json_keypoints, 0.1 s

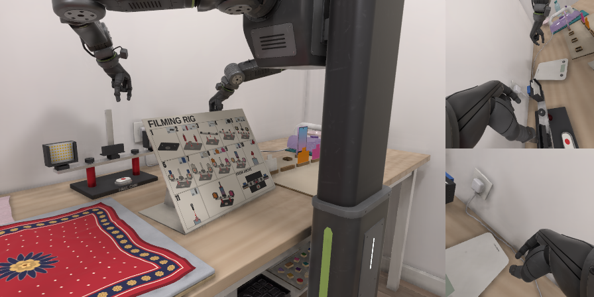R 568 -162 210, 0 -1 -100, 100 -1 0, 6, tips 13 26 104, 13 53 106, 5 37 62, -8 33 56, -18 33 50. L 567 245 304, 0 0 -100, -57 82 0, 33, tips 12 -8 105, 13 -71 105, 5 -37 62, -8 -34 55, -18 -33 50. Base. Camera -378 681 356, 71 -67 -22, -68 -73 1
{"right": {"points": [568.1, -161.4, 330.1, 555.2, -162.0, 210.0, 581.6, -162.1, 210.1], "thumb": [12.7, 25.7, 104.4], "index": [13.2, 52.8, 105.7], "middle": [5.4, 36.7, 62.4], "ring": [-8.4, 33.4, 55.9], "little": [-17.7, 33.3, 50.0]}, "left": {"points": [567.7, 245.6, 424.5, 552.0, 267.0, 304.4, 582.6, 223.2, 304.5], "thumb": [12.5, -7.6, 104.7], "index": [12.5, -70.7, 105.5], "middle": [5.2, -36.5, 62.0], "ring": [-7.9, -33.5, 55.3], "little": [-17.8, -32.9, 50.3]}, "base": [0.0, 0.0, 0.000]}

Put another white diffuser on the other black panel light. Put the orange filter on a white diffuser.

{"right": {"points": [564.2, -164.7, 331.8, 551.6, -165.0, 211.8, 577.9, -165.1, 211.9], "thumb": [12.7, 25.4, 104.5], "index": [12.8, 53.7, 105.5], "middle": [5.4, 36.7, 62.5], "ring": [-8.4, 33.6, 55.2], "little": [-18.0, 33.8, 49.3]}, "left": {"points": [563.3, 242.2, 427.5, 548.0, 264.2, 307.5, 578.9, 220.1, 307.6], "thumb": [12.6, -7.3, 104.7], "index": [12.6, -70.2, 105.5], "middle": [5.2, -36.5, 61.3], "little": [-17.9, -33.1, 50.0]}, "base": [-25.5, -23.5, -0.002]}
